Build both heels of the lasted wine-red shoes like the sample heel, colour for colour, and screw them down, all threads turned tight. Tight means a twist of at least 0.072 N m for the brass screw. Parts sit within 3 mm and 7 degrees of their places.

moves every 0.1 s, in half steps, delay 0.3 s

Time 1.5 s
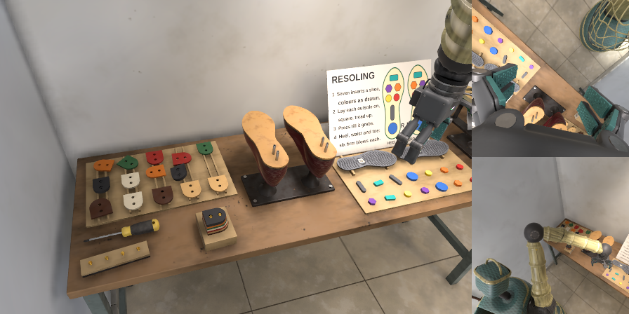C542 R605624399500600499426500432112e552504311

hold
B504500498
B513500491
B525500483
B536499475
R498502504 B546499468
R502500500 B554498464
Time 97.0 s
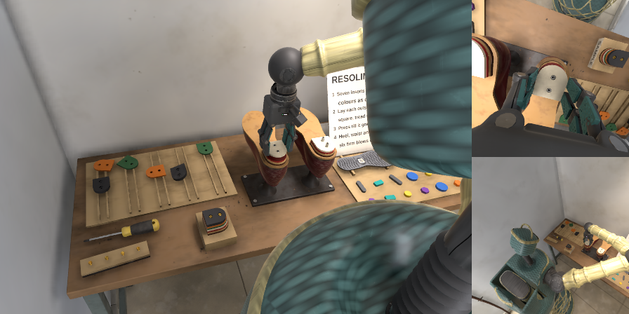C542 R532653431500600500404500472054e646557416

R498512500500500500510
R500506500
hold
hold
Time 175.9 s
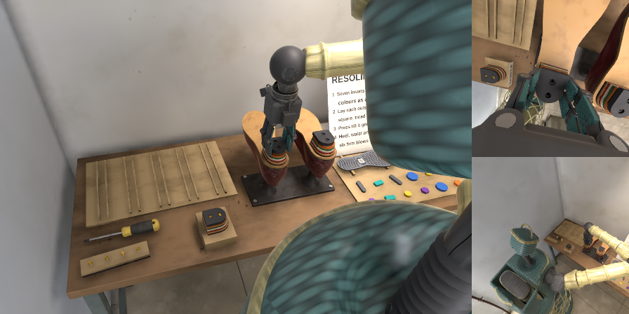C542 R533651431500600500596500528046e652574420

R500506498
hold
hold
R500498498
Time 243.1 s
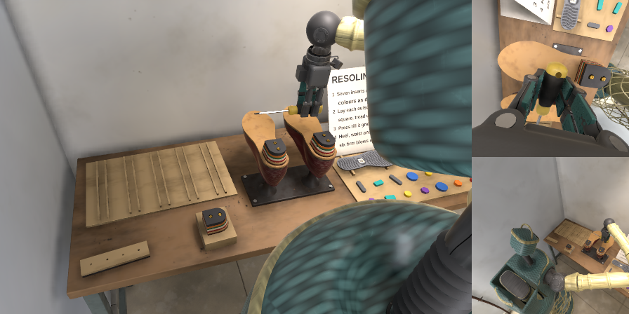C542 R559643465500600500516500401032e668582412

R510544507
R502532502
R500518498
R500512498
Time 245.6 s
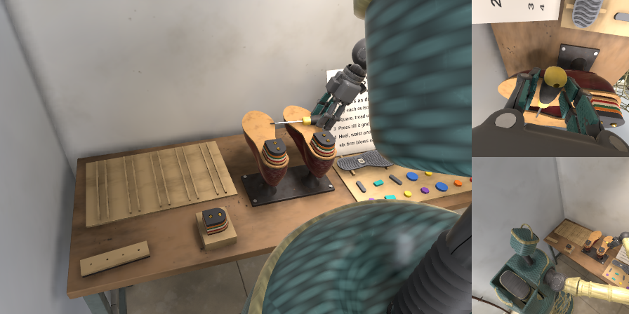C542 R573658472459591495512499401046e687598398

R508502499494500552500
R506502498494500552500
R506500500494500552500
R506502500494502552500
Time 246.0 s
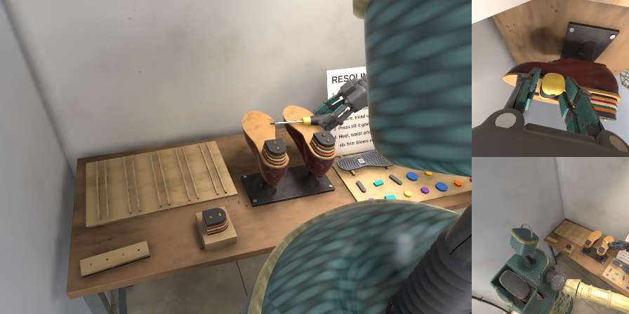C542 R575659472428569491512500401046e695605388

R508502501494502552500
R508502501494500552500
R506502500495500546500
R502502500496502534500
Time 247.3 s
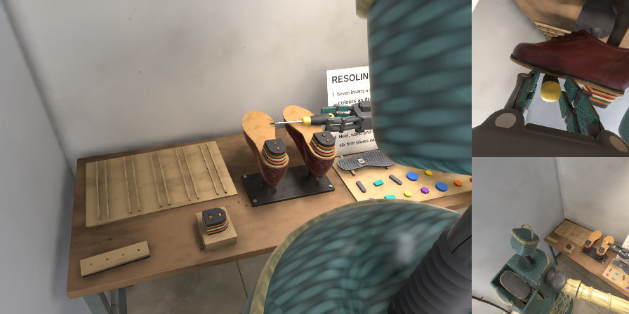C542 R578660473401506488512500401046e698613385

hold
hold
R500500500500500500460
R498500500500500500460
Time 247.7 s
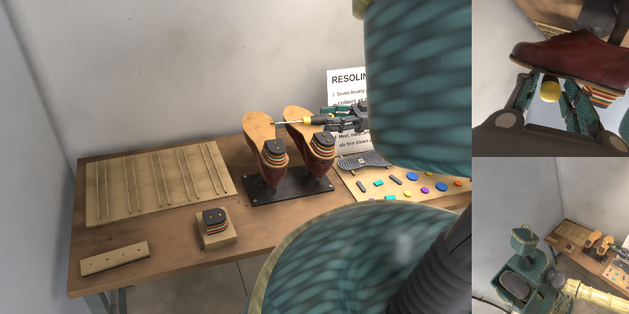C542 R577660472401506488512500401046e698613385

R496498498500500500460
R496498498500500500469
R498496498
R498480498500500498500
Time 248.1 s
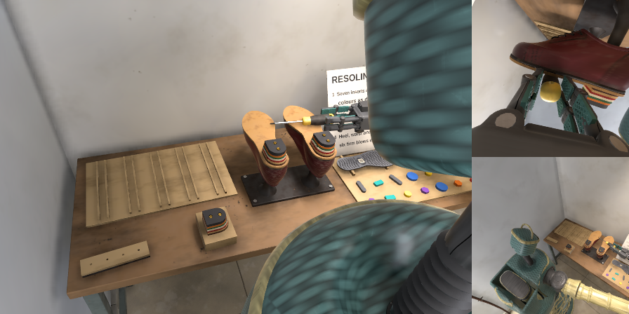C542 R578660472401506488512500401031e698613385

R498458498502500494500
R494428496509500485500
R490408493516498473500
R485400487530492466500
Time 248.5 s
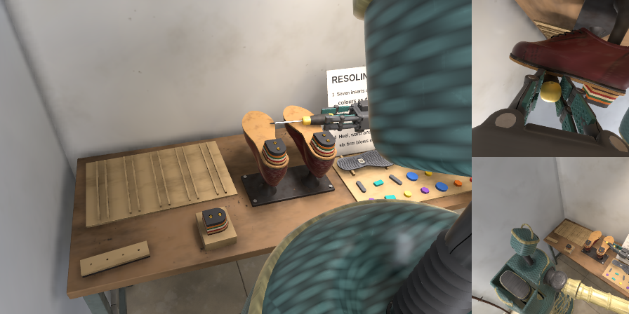C542 R577658472401506488512499401031e698613385

R479404481544488465500
R472406474553482461500
R464412467557474460500
R457420459557468460500
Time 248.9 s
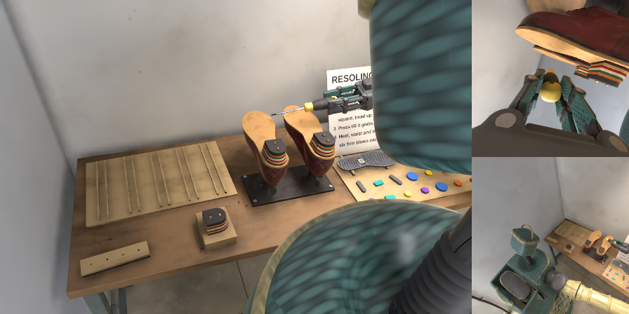C542 R576640471404526488515511402031e701610380

R451426453555464460500
R448434446551460459500
R444444440545456459500e456456551
R440452438541452459500e446452558
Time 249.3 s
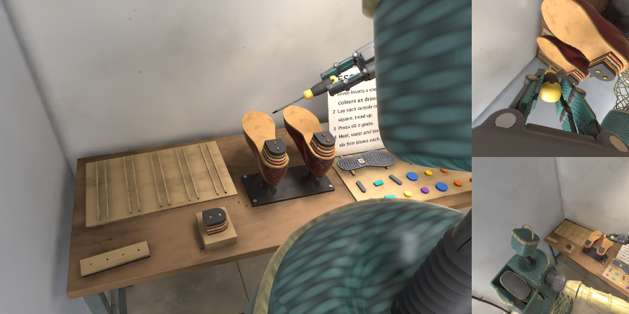C542 R569621464419557490539542418031e699604384

R438460438537448458500
R436464441533446456500
R434470445529444456500
R425476453523440455500
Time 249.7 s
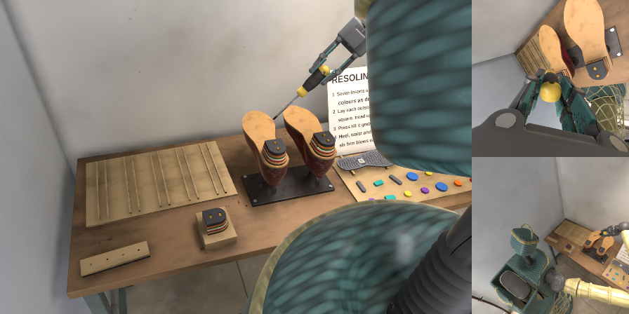C542 R557608452443582494575548454031e689593394

R423484457517436455500e379428570
R430498461515428459500e382446562
R446512470510422469500
R469514482503434482500
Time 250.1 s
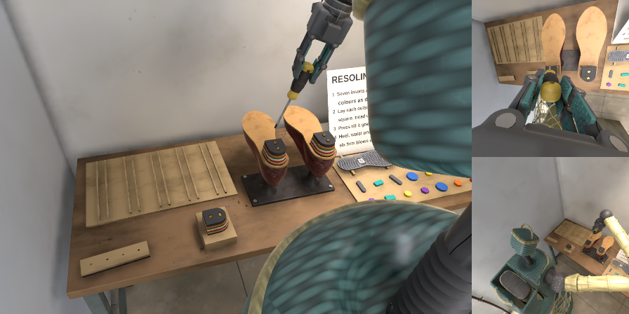C542 R543601440475597498597525501031e669576409

R491510491500454494500
R498504496500476500500
hold
R498500500498498500500
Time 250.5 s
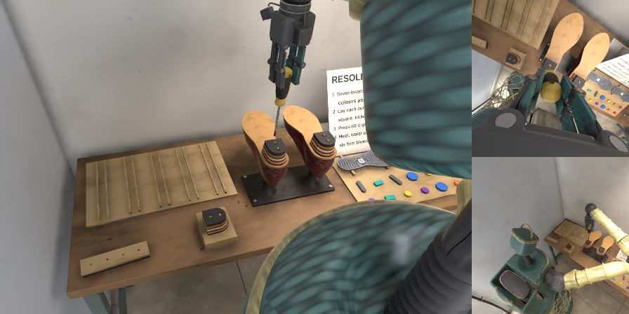C542 R531602433500600500585500552031e649568419

hold
hold
hold
hold
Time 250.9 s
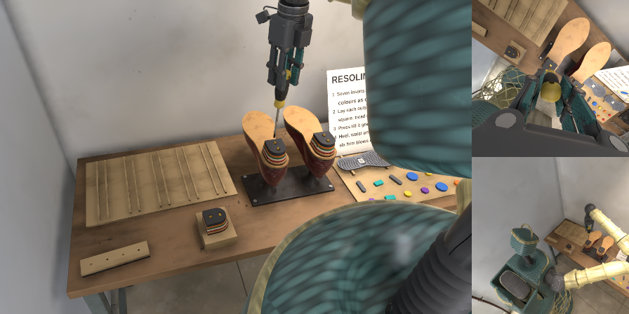C542 R531603433500600500579500562031e649568419

R500500500
R502500500
hold
R500498498
hold
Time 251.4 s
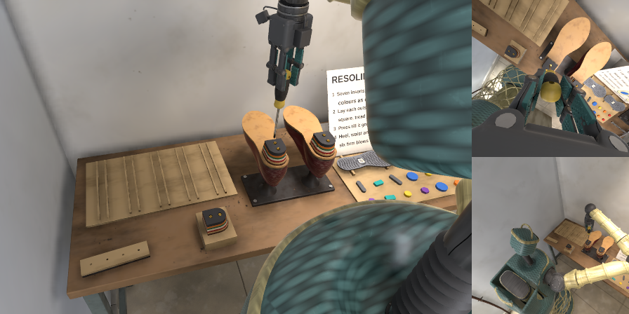C542 R531603433500600500579500562031e649568419

hold
R500508498
R500518496
R500518496e504514504
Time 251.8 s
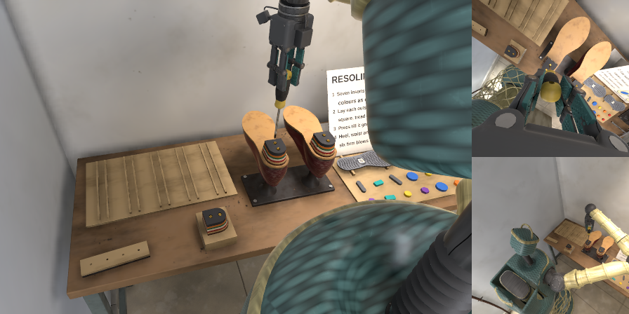C542 R531603433500600500579500562031e649569419

R500512498500508500500
R498506500500544500500
R498500498502582500500e501484492
R496500498502598500500
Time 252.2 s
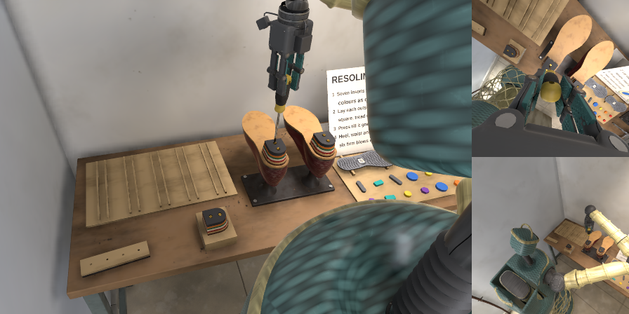C542 R532606433500600500579500561031e650570419

R496500498500600500500e501480492
R498500500500600500500
R498500500500600500500e501480492
R498500500502600500500
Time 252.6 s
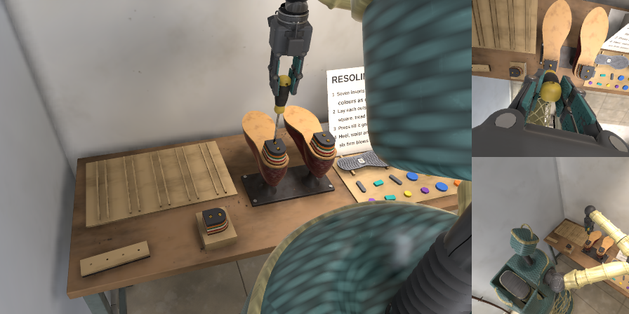C542 R531607433500600500600500504031e650567418

R498500500500602500500e499482492
R498502500500594498500
R498502500500568498500
R500502500500544500500
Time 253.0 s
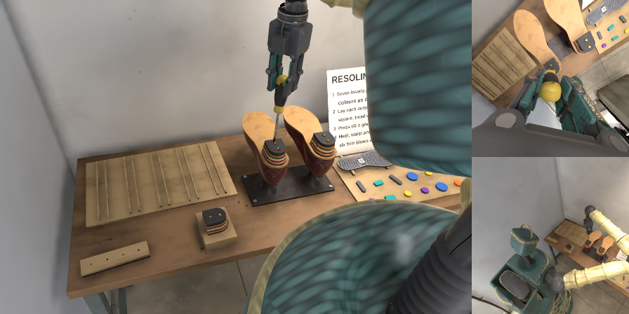C542 R531607433500600500575500433031e650563416

R500502500500534500500
R500502500500534500500e498498500
R498502500500534498500
R498504500500534498500
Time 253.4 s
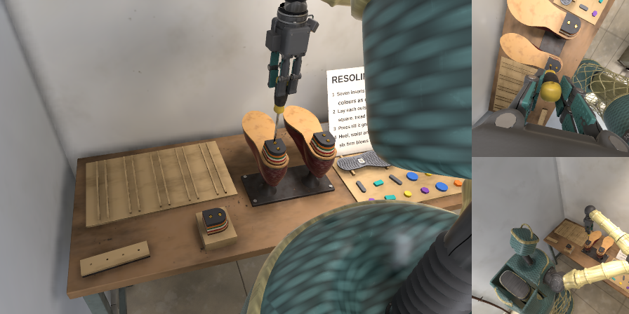C542 R531607433499600500535500406031e650559414

R500504500500554500500
R500504500500582500500e501486492
R500504500498596500500
R500504500498600500500e499476488
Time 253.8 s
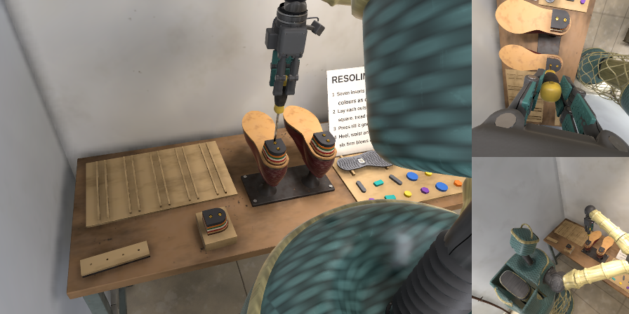C542 R531607433500600500508500400031e650557414

R500504498498602500500
R500504498498604500500e497476486
R500500500500606498500
R500500500500606498500e495470484
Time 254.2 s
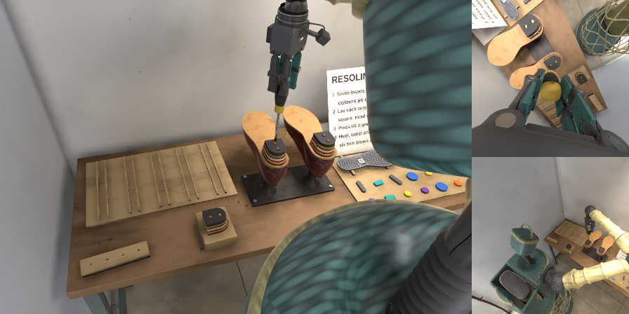C542 R531607433499600501439500421031e650553411

R500500498500606498500
R500500498500606498500e493466483
R500500498500606498500
R500500498498606498500e489464481
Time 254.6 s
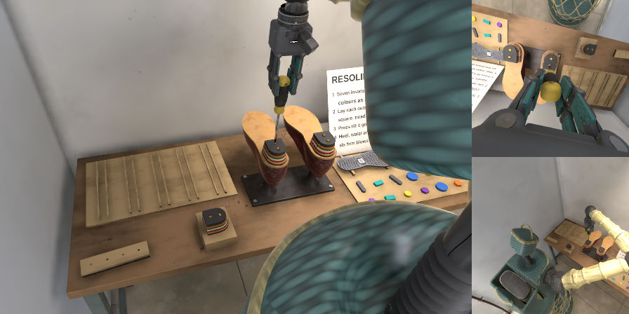C542 R531607433499600500400499490031e650547407

R500498498498602498500
R500498498498566498500
R498498498498524498500e494494498
hold
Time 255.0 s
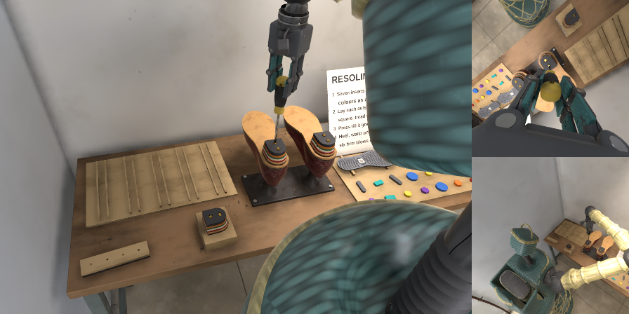C542 R531607433499600501424499565031e649539403

hold
R500490498
R500484496498492500500
R498486498498454498500
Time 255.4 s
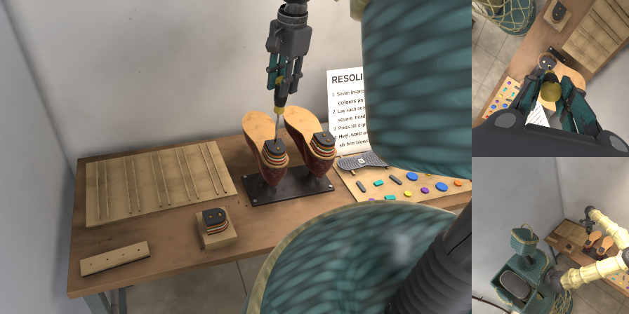C542 R531607433499600501439499579031e647536401

R498496500500414500500e507530520
R500500502500396500500
R502500502500394500500e508538523
R500498498500394500500
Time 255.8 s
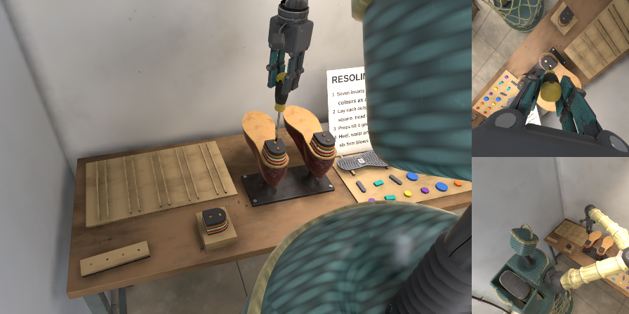C542 R531605433500600500422500562031e647536402

R498500498500394500500e505536520
R498500498498394500500
R500500500498394500500e503532518
R500500500500396500500
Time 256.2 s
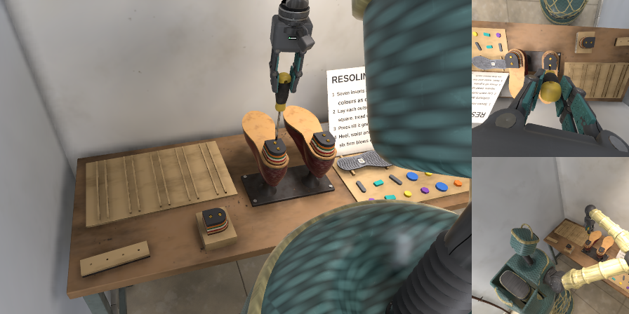C542 R531605433500600500401500486031e649544406

R500500500500398500500e501528516
R498498498500398500500
R498500500500398500500e501528514
R500500500500398500500
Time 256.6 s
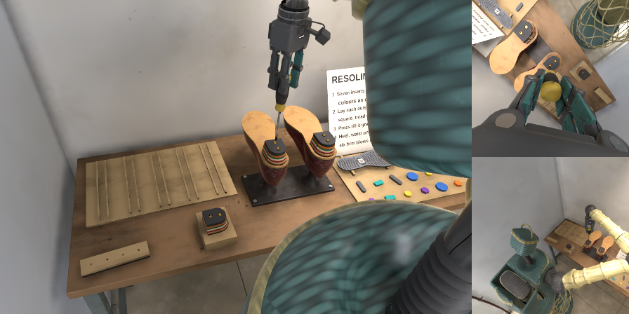C542 R531605433500600500441500419031e650551410

R500500500500398500500e499526514
R498498498500400500500
R498500498500400500500e499524512
R498500500500398500500
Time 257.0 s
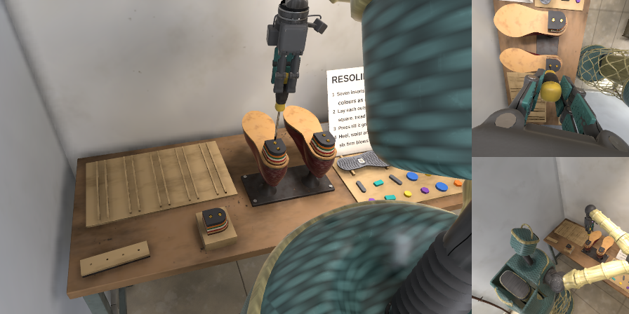C542 R531605433500600500516500401031e650557413

R500500500500398500500e497524512
R498498500500398500500
R498500498498398500500e497520510
R498498498498398500500e497524512
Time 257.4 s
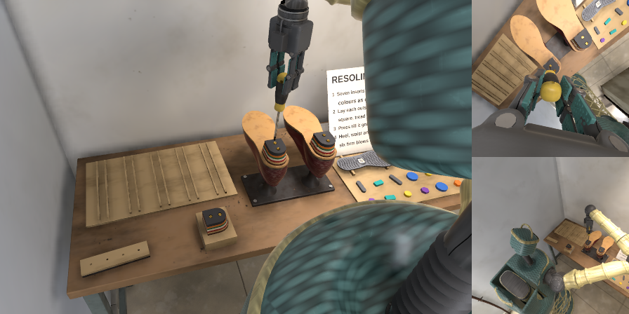C542 R531605433500600500581500441031e650562416

R500500500500400500500
R500500500500400500500e497520508
R498498498500412500500
R498500498500450500500
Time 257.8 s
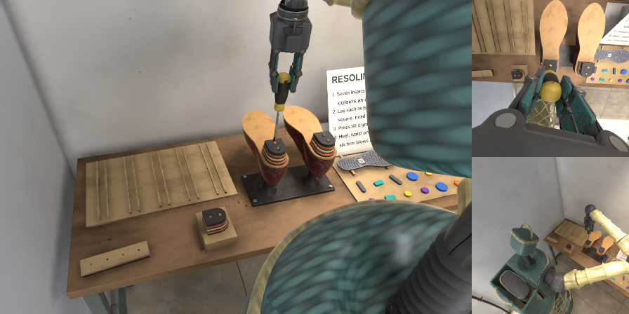C542 R531605433500600500599500515031e649567418

hold
hold
R502502502
R506508506500500500500
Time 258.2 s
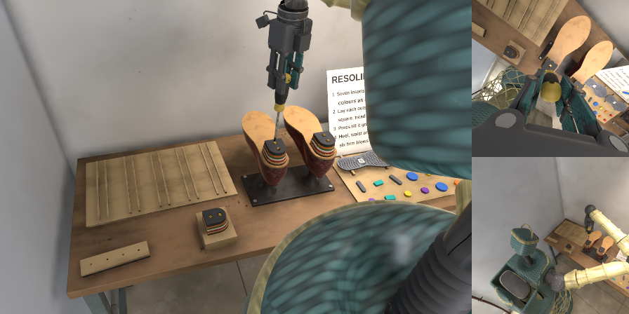C542 R531605433500600500579500561031e649570420

R504512504
R502514500500506500500
R500508498500542500500e502502500
R500506496500580498500e500492498
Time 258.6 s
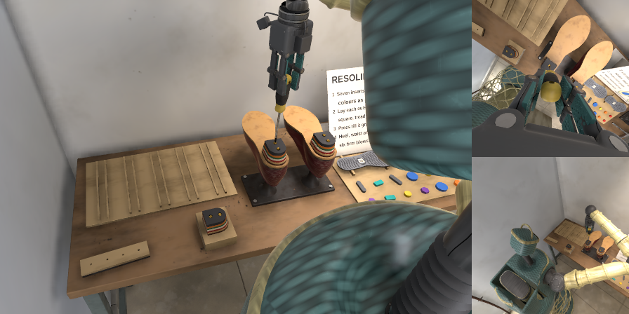C542 R532607434500600500579500561031e650571419

R500506496500576498500
R500506498500552498500
R500506498500538498500
R500506498500534498500
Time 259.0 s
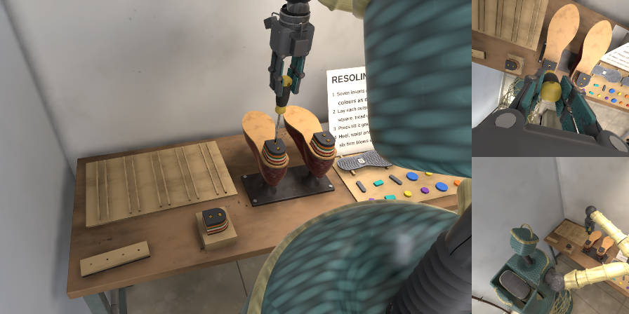C542 R532607434500600500596500527031e651570419

R498506498500534498500e498498500
R498506498500534498500
R500506498500544498500
R500506496500570500500e498490496
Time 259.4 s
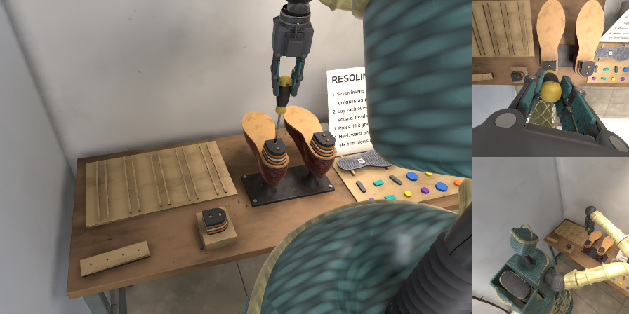C542 R532607433499600500600501498031e651568418

R498506496500592500500
R496506496500600498500
R496506496500602498500e496480494
R496506498500604500500
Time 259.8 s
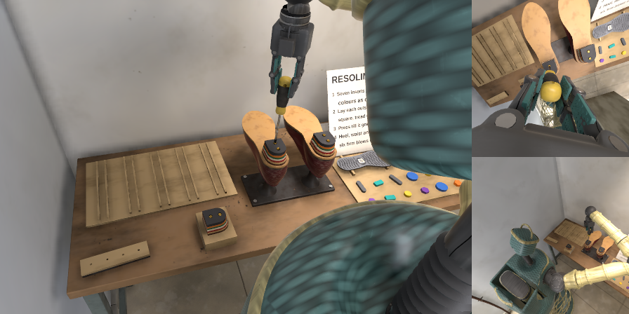C542 R532607433500600500589501455031e651566417

R496506500498602500500
R496506500498602500500e497480492
R496506498500602500500
R496506500500602500500e499478490
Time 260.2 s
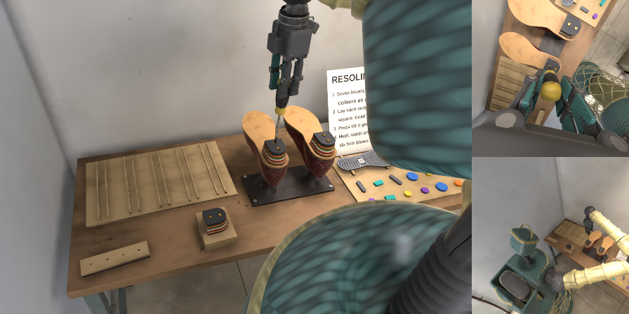C542 R532607432500600500533500405031e651561415

R496506500500604500500
R496506502500604500500e497478490
R496506502500606500500
R498506502500606500500e497476488
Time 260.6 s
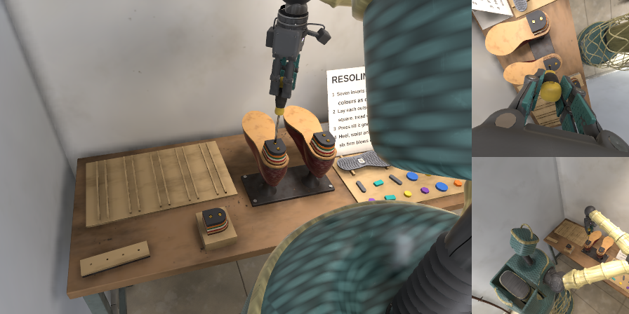C542 R531607433500600500457500410031e650556413

R500506502500606500500
R500506502500608500500e497472484
R500506502500608500500
R500506500500606498500e495470484
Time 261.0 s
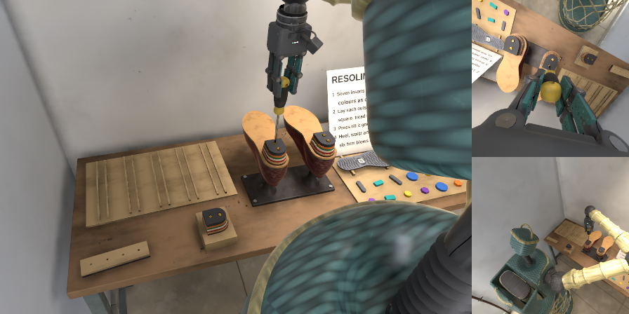C542 R531607433500600500405500468031e650550410

R502506500500606498500
R502506500500606498500e491466481
R502506500500572498500
R500506500500528498500
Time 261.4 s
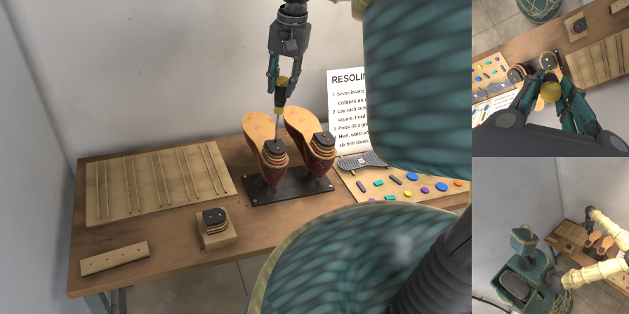C542 R531608433499600500411499546031e649543406

R500506500498506498500
hold
R500504498
R500496498
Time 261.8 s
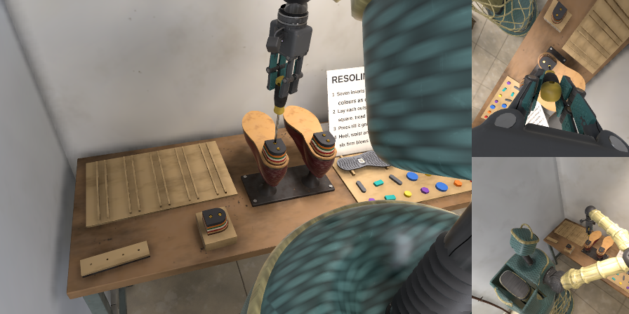C542 R531608434499600500438499579031e648538403

R500486498500498498500
R500484498500464498500e502508506
R498490498500420500500e505528518
R498500500498398500500e506536522
R500502500498396500500
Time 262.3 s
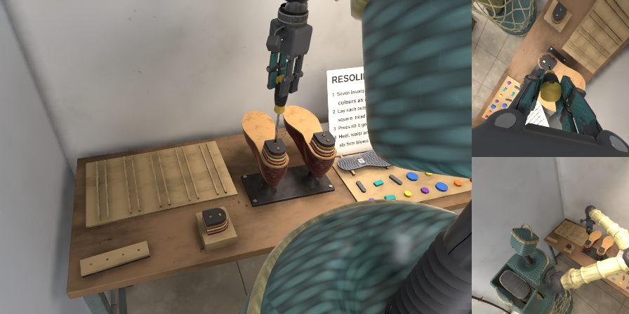C542 R531607434500600500438500578031e648538402

R498500498500396500500e505532518
R496498496500394500500
R498500498500392500500e503532518
R500500500500394500500
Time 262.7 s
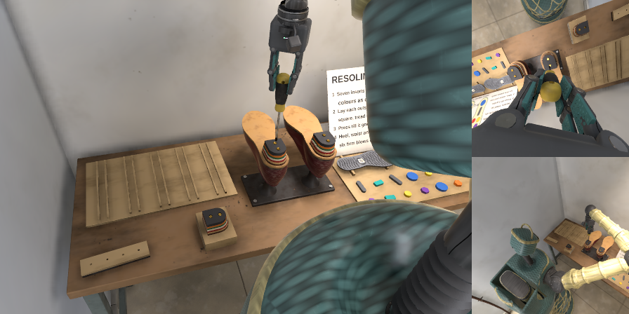C542 R531606434500600500402500521031e649544406

R500500498500396500500e503532516
R500498496500396500500
R498500498498398500500e501528516
R500500498498400500500
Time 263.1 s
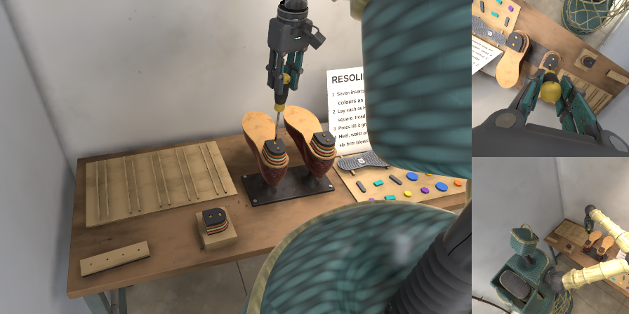C542 R531605433500600500418500443031e650551410

R500502500500400500500e501526512
R500500498500398500500
R500498498500398500500e499524512
R500498500500400500500
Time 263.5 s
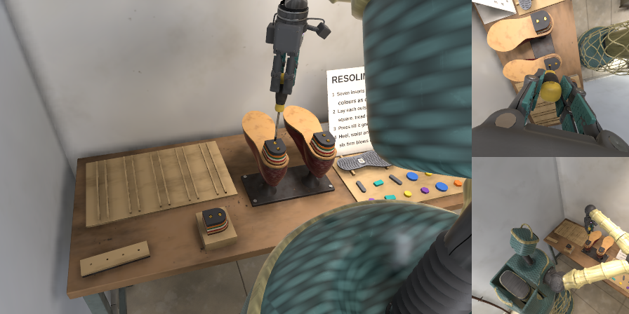C542 R531605433500600499483499402031e650557413

R500500500500400500500e499524512
R500500498500398500500
R500500500500398500500e499522510
R500500500500398500500
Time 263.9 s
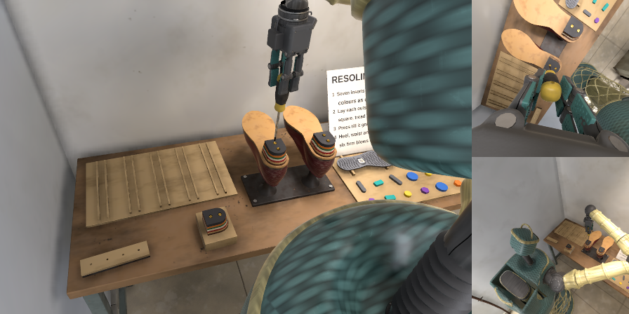C542 R532605433500600500556500417031e650562416

R500500500500400500500e497524510
R500498500500398500500
R500500500498398500500e495522510
R498500500498406500500
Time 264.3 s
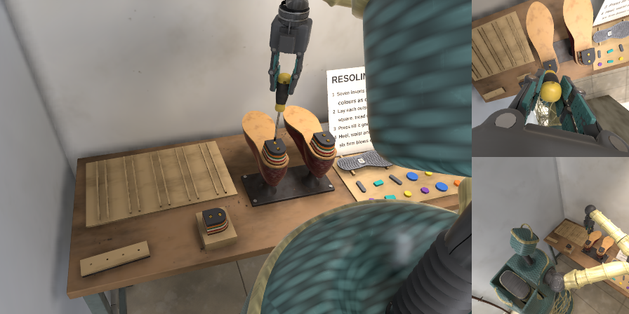C542 R532606433500600500598500481031e650567418

R498500500500442500500
hold
hold
R498500500500500500500
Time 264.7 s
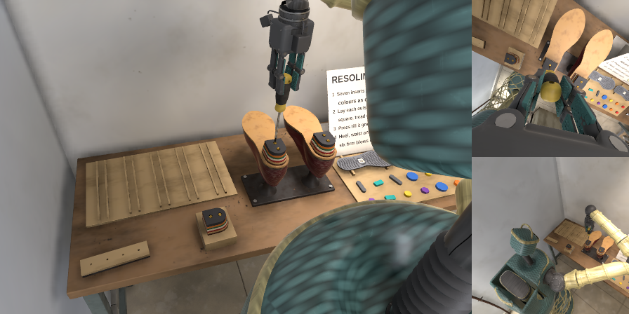C542 R532606433500600500584500554031e650571420

R498500500
hold
R502500502
R502504504
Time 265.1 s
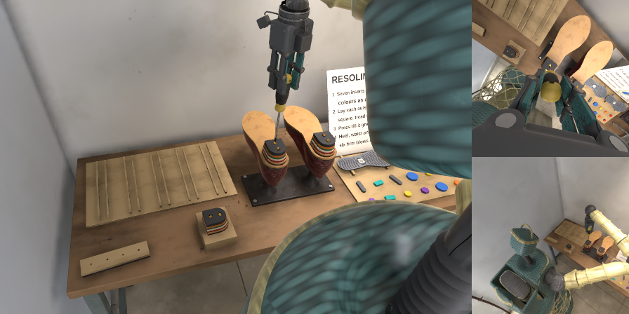C542 R532605433500600500579500561031e649571420

R500510502
R500514500500506500500
R500508498500542500500e502500498
R500504496502582498500e502490496
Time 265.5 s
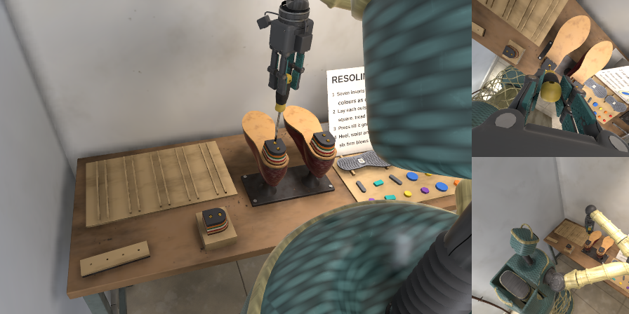C542 R532606434500600500579500561031e650572420

R500504496500600498500
R500504496500602498500e503482492
R500504496500602500500
R498504496500602500500e501480492
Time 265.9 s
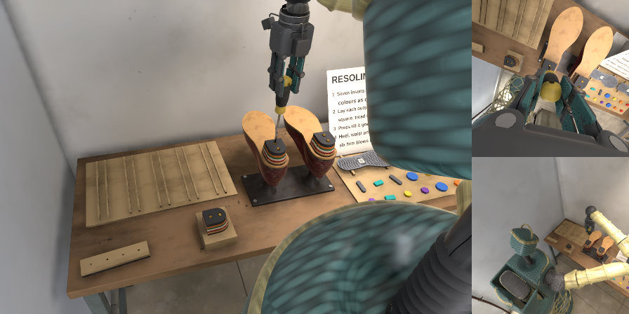C542 R532608434500600500594500533031e650571419

R496504496500602498500
R496504496500602498500e499478492
R496504496500602500500
R496504498500602500500e501482492
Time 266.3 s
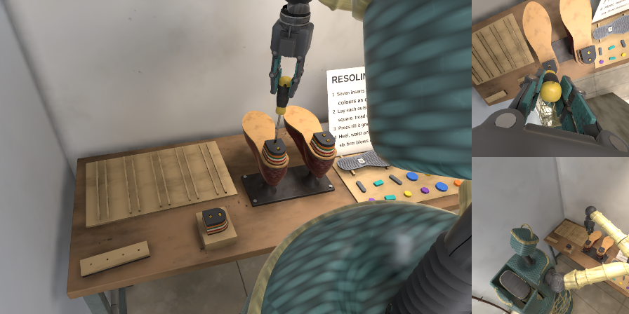C542 R532608433500600500590500457031e651567417

R496504498500602500500
R496504500500604500500e499480492
R496504500500602500500
R496504500500602500500e497478490
